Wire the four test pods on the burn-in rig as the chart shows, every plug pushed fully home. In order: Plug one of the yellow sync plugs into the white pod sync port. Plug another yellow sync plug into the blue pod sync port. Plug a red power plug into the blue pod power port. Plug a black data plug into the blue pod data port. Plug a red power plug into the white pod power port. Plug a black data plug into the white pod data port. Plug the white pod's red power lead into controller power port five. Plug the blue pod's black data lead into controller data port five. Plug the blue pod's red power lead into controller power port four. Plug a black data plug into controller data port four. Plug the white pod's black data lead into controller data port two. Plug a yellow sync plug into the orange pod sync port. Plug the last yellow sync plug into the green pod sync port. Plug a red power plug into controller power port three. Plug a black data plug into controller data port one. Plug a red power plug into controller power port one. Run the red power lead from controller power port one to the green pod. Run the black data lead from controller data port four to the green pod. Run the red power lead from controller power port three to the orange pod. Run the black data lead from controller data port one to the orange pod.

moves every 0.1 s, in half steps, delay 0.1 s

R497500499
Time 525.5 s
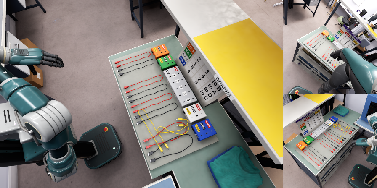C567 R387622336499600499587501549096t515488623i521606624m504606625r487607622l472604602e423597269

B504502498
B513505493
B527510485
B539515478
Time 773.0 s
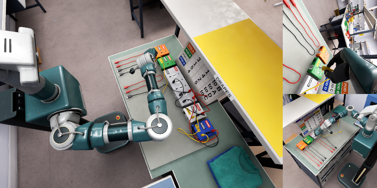C567 R510680383551584517469499595000t517537624i517558624m506544563r490543556l478542551e507631268

R505534618507498480500
R506540615506498481500
R511546603507498483500
R514552588507498483500e457566576
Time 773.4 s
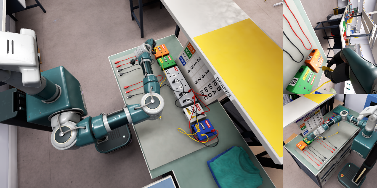C567 R512686407562575522467499594000t517537624i517558624m506544563r490543556l478542551e501636290

R520558562506498485500e461570558
R523564538504498486500e465572533
R526560518505498488500e475562516
R522554506e481548511
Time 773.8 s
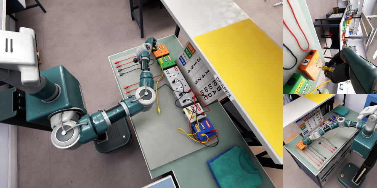C567 R515697420568568526465499594000t517537624i517558624m506544563r490543556l478542551e494648303

R517538502503500496500t501510497i500490496m500501500
R507522501t501505499i500494498
R502510499t501504499i500496499
Rm500500501r500499500l501499501
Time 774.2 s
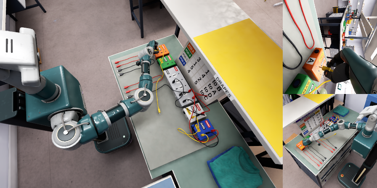C567 R518704421570566527465499594001t518536624i516559624m506545563r490543556l478542551e491655305

Rr500499501
hold
hold
hold
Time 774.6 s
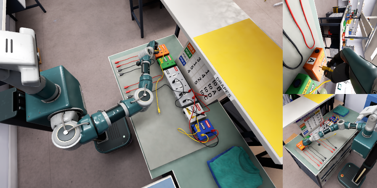C567 R518704421570566527465499594001t518536624i516559625m506545563r490542557l478541552e490655305

R496504500498500492500
R495508503496500484500
R493510504496500484500
R494510501497500490500
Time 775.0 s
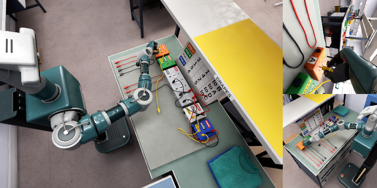C567 R518705421574562526465503594001t518536624i516559625m506545563r490542557l478541552e490656305

R497508499
R499506498
hold
R497502499
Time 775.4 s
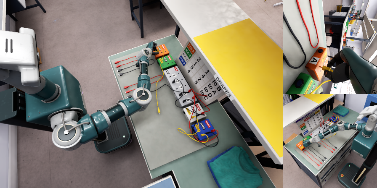C567 R518707421576560525465504594001t518536624i516559625m506545563r490542557l478541552e489657306

hold
hold
hold
Rt500504499i501494498m500499501
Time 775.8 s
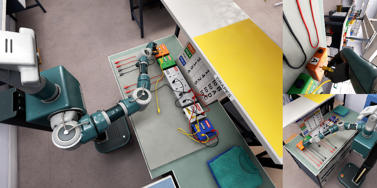C567 R518707421576560525465504594001t518536624i516559625m506545563r490542557l478541552e488657306

Rt499506499i501493498
R499504498t500510497i502489496
R501508497t501512496i502488496m500501500
R500514496t501513495i502486495m500501499r500501499
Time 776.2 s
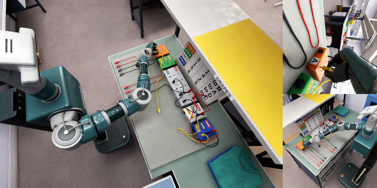C567 R518707421576560525465504594000t517536624i516559624m506544564r490542557l478541552e488658306

R500516496t502516494i503483494l500501499
R502518495t503518493i504480492
R502516495t503521492i504477490
R502516495t503524490i503475488
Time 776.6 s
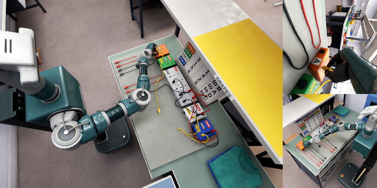C567 R518709421576560526465504594000t516537623i519559625m507545563r490543556l478542551e488659306

Rt505526488i502472485
Rt507526488
Ri504472486
Ri505473487
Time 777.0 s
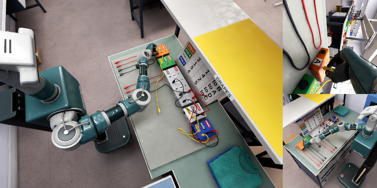C567 R518710421576560526465504593000t514538623i517558624m507545563r490543556l478542551e488660306

Rt508527487i505473486
R504510498
R504512498
R503514496i506472486
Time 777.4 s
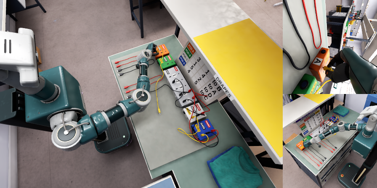C567 R518710421576560526465504594000t514538623i516558624m507545563r490543556l478542551e488660306

R504516495t509528487
R504518495
R504520495
R504518495497502499500
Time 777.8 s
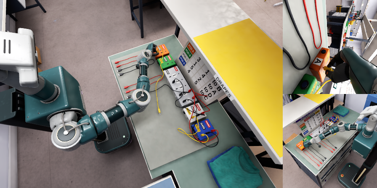C567 R518710421576560526465504593000t515538623i516558624m507545563r490543556l478542551e488660306

hold
R504512495
hold
Rt507523490i504478490
R501506497t503509497i501491497
R497500499t500499500i499500500
